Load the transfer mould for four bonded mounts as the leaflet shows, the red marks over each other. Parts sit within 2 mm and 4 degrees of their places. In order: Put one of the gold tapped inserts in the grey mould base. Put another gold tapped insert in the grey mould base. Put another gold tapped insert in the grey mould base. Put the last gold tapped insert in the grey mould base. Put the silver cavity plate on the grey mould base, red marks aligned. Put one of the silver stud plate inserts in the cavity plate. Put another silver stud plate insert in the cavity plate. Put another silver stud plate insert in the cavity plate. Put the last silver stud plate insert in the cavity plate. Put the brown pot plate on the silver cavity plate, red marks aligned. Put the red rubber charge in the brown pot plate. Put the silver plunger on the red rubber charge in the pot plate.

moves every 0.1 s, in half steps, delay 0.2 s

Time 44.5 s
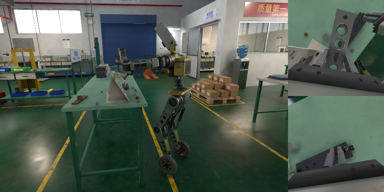C515 R437586754438578504507500600011e543549759 L436555696487597522586500550050e462533621

hold
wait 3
R502516501
R502534501
R503544499 L504488498
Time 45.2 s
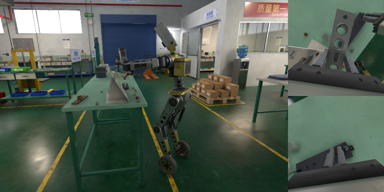C515 R437586755437578504507500600011e543549759 L436555696487597522586500550050e462534621

R503538499
R503530499
R503520499
R503516499
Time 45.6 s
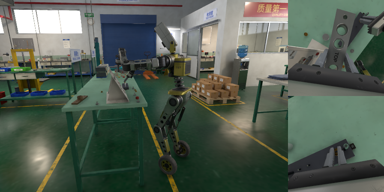C515 R437595755438578504507500600011e543552758 L436555696487597522586500550050e462534621

R503514499
R501506498
hold
hold
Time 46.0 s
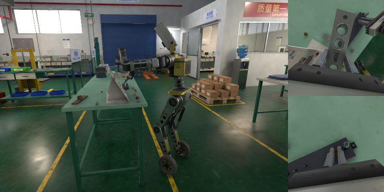C515 R437598755437578505507500600011e544554757 L436555696487597522586500550050e462534621

R503502499500500500511
hold
L503486499
hold
R501494498
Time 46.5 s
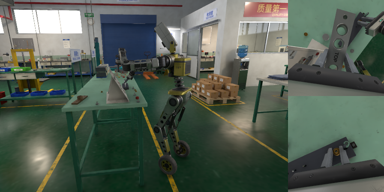C515 R437599755437578505507500600022e544554757 L436555696487597522586500550050e462534621

R500484500
R503472495499498502512
R515468474500496500500
R528474449501494498500
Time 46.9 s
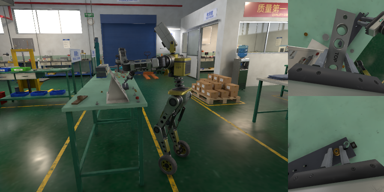C515 R437598755437578505507500600022e543554757 L436555696487597522586500550050e462533621

R539488425499490497500
R546502411499486497500
R548508404499486497500
R549508403499488497500
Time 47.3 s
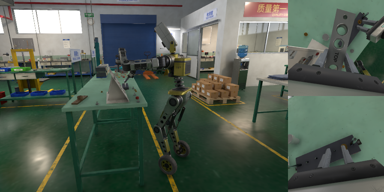C515 R441593745438578502503500600034e546555761 L436555696487597522586500550050e462533621

R549508403499488497500
R549508403499488497500
R549506403501488498500
R549506403501486498500
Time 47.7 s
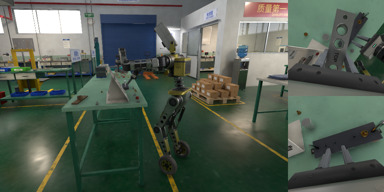C515 R451595725439579496493500600034e549559761 L436555696487597522586500550050e462534621

R549508403499486497500
R548508404499486497500
R550508404499484497500
R549506406501484498500
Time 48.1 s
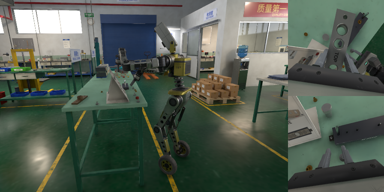C515 R461597704441580490484500599034e548563757 L436555696487597522586500550050e462533621

R544506414499488497500
R537506428499490497500
R524502451501492498500
R516502472
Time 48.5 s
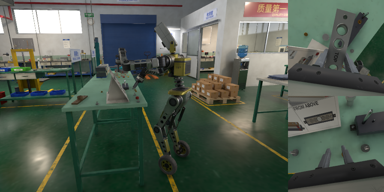C515 R471598685444581485474500597034e545566750 L436555696487597522586500550050e462533621

R509500487500498500500
hold
hold
hold
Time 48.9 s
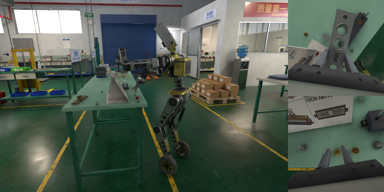C515 R475599677445582483470500595034e544567746 L436555696487597522586500550050e462533621

hold
R500512500
R500526500
R500528500500502500500
R502518501
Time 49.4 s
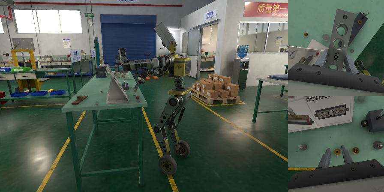C515 R475600677445582483470500595034e544567746 L436555696487597522586500550050e462533621

R503508499
hold
hold
R500498500500500500466
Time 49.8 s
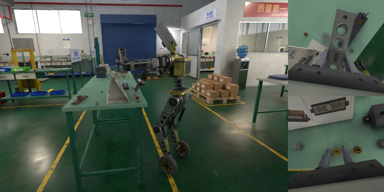C515 R475605678445582483471500596034e545569746 L436555696487597522586500550050e462533621

hold
hold
R503498499
R503496499
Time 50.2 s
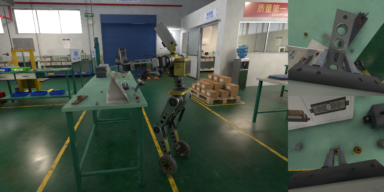C515 R474605678445582483471500596012e545569746 L436555696487597522586500550050e462533621

R503492499
R500486504
R490476522500502500500
R477468547500506500500
R464470570500510500500
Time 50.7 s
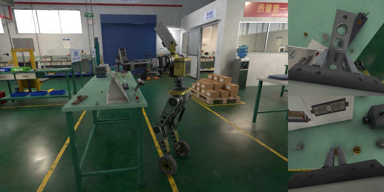C515 R474603678445582483471500596012e545568746 L436555696487597522586500550050e462533621

R456478583502512501500
R451484590501512503500
R453486591499512502500
R455484592500512500500
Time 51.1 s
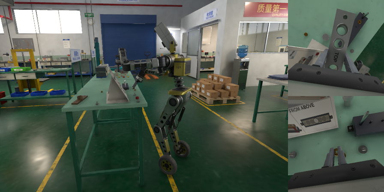C515 R467598691445582487477500597012e545564752 L436555696487597522586500550050e462534621

R455482592502512501500
R454482589502512501500
R454484589500514500500
R454484589499514502500
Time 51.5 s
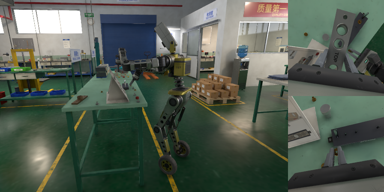C515 R457595711443582491485500599012e546560757 L436555696487597522586500550050e462533621

R454484589501512503500
R454484589502512501500
R458486583500512500500
R467494566500510500500
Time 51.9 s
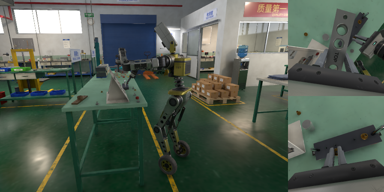C515 R446592730442582497495500600012e545555759 L436555696487597522586500550050e462533621

R478506545502506501500
R489514524
R497516508
R503512499
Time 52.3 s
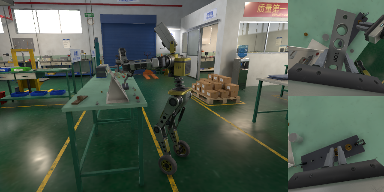C515 R439591744443582501502500600012e541551756 L436555696487597522586500550050e462533621

hold
hold
hold
hold
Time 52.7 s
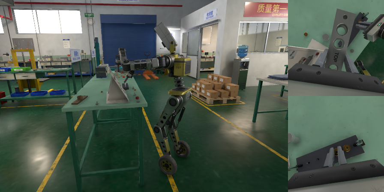C515 R438594745443582501502500600012e541552756 L436555696487597522586500550050e462533621

R500502500
R498506499
R499512497
R503516499
R503516502
R502514501
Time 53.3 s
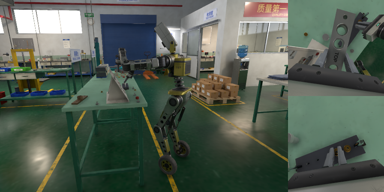C515 R438596745443582501502500600012e541552755 L436555696487597522586500550050e462533621

hold
R503502499
hold
hold
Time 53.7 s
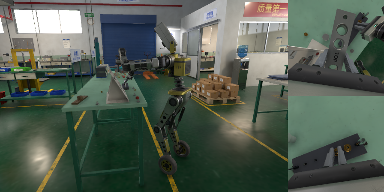C515 R438598745442582501502500600012e541553755 L436555696487597522586500550050e462533621

R502500501498500499510
hold
R501500498500500500500
hold
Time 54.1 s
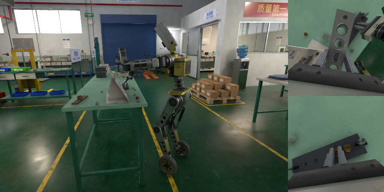C515 R438599745442582501502500600022e541553755 L436555696487597522586500550050e462534621

R503490499
R503476499
R514470493500500500512
R538472475
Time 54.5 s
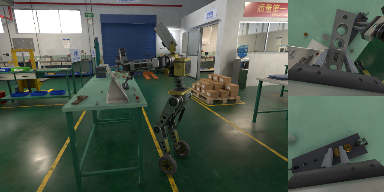C515 R438598745443582501502500600022e541553755 L436555696487597522586500550050e462534621

R560484458
R578498446501502498500
R583508435499502497500
R578510424
